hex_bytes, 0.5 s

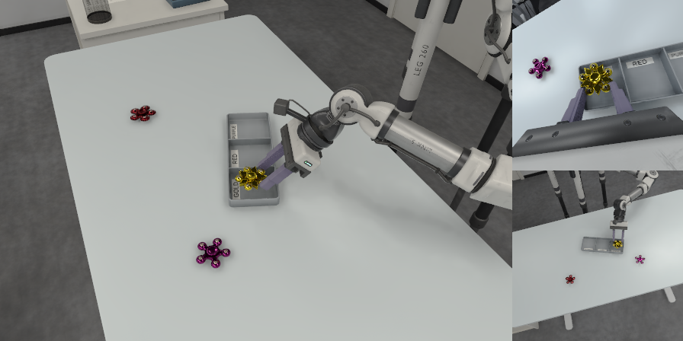R 22 624 605, -66 75 -4, -7 0 100, 45. Camera 680, 0 71 70, 100 0 0

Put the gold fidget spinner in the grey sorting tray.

794837862800800800AEF
